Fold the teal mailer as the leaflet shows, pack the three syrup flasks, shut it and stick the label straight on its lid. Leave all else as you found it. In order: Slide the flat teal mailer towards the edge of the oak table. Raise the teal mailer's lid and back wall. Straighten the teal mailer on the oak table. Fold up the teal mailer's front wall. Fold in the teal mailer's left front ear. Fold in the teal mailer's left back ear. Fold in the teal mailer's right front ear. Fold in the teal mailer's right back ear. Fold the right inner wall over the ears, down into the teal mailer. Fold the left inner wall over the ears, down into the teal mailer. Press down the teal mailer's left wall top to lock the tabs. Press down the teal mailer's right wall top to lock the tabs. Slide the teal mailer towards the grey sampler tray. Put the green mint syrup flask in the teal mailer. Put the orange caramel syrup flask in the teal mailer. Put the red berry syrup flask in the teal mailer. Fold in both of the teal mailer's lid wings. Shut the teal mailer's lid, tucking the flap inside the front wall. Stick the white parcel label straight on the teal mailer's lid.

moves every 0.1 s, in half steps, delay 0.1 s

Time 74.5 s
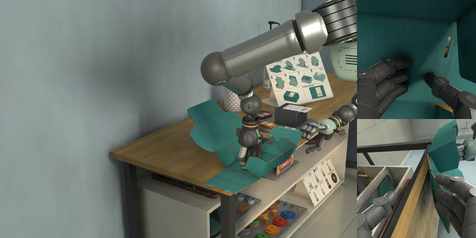C518 R625669680421537451469407480056t500462645i523536647m500536646r477535646e708567709 L558671634497600503436500424023t500520643i523482644m500480645r477481646e526567575

R481454495504464494500
R479460498505462496500
R474464501505464496500
R465464500505466496500r500501501
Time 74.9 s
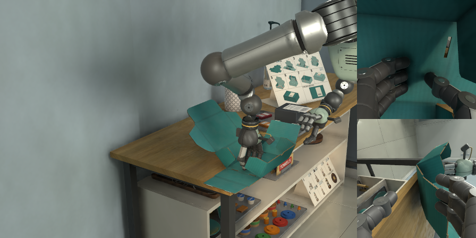C518 R621660679438541433472409469056t500462645i523536647m500536646r477535646e703558714 L558671634497600503436500423022t500520643i523482644m500480645r477481646e526567575

R456468504505472496500
R448472506505482496500
R441474506505492496500
R442476502503498497500r500502500
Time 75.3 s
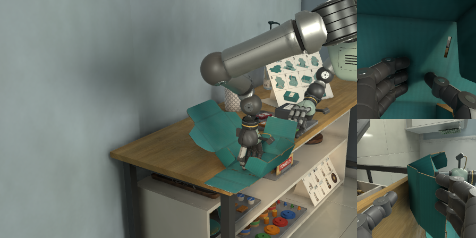C518 R609653680449546427474411462056t500462645i523536647m500536646r477535647e694555718 L558671634497600503436500423022t500520643i523482644m500480645r477481646e526567575

R443482490501502497500e470496507
R445488480502506499500
R448494472502506499500
R453496468502508499500
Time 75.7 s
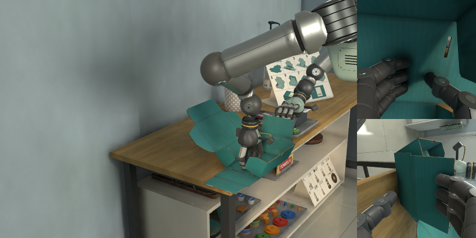C518 R599651677447547429472412462056t500462645i523536647m500536646r477536647e688556719 L558671634497600503436500423022t500520643i523482644m500480645r477481646e526568575

R456494465507508495500
R460494459513508490500
R462496458521508484500r500501499
R466504458525504478500
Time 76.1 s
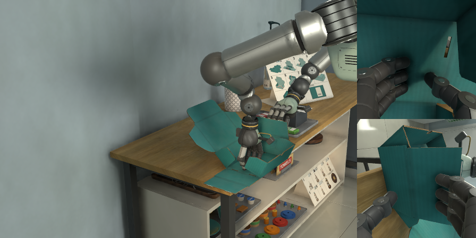C518 R590651669447557437463418456056t500462645i523536647m500536646r477536647e685556719 L558671634497600503436500423022t500520643i523482644m500480645r477481646e526568575

R470512463529502476500
R473520468529500476500e430492505
R481528476527500477500r500499500e424494501
R486530484525500478500
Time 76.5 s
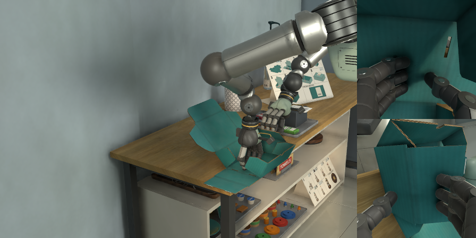C518 R584655663458576451450436442057t500462645i523537647m500536646r477537646e671555720 L558671634497600503436500423022t500520643i523482644m500480645r477481646e526568575

R498518495520500485500m500499500
R506506504511500491500i500497500r500499501
R510500509508500492500m500498500
R511500510508500492500i500496500
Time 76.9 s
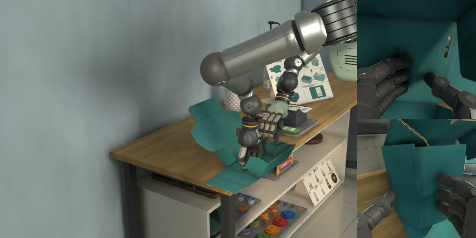C518 R585657663465584459446446436057t500462645i523537647m500537647r477538647e666553720 L558671634497600503436500423022t500520643i523482644m500480645r477481646e526568575

Rm500498500
Rm500498500r500497500
Ri500496499m500498500
Rr500496499
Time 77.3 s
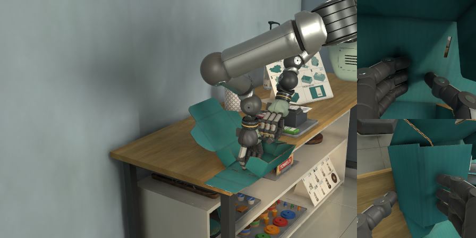C518 R585657664466585460445448435056t500462645i523536647m500536647r477538647e666553720 L558671634497600503436500423022t500520643i523482644m500480645r477481646e526568575

Rm500498500
hold
Rr500497500
L499496494t500503502i500496503m500497502r500496502
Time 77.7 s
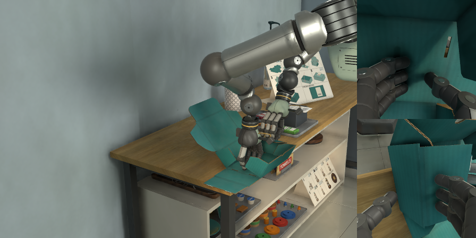C518 R586657664466585460445448435056t500462645i523534646m500536647r477535646e666553720 L558671634497600503436500423022t500520643i523481645m500480645r477481646e526568575

Rm500497500 L501460493502500504500t500522506i500483505m500482505r500482504
Ri500500501 L505420491504500505500t500541505i500455504m500461504r500462504e481456495
L505396482504500505500t500551499i500451500m500458501r500457501e473434492
L504404474505494496500t500539496m500467497r500466497e472444471
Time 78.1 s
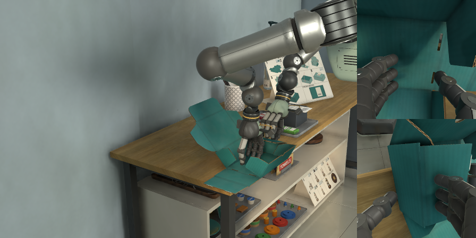C518 R585657664467586460445448435055t500462645i523534646m500535647r477535646e666553720 L558657632494600505436500423086t500552650i523445651m500448651r477449651e522559573

L499430474507482475500i500481495m500480496r500480496e470466432
Ri500501500r500499500 L492456482508468455500m500488497r500488497
R501502497r500500501 L485478491510458434500t500505498
Rm500499500 L482494495513450420500i500499500
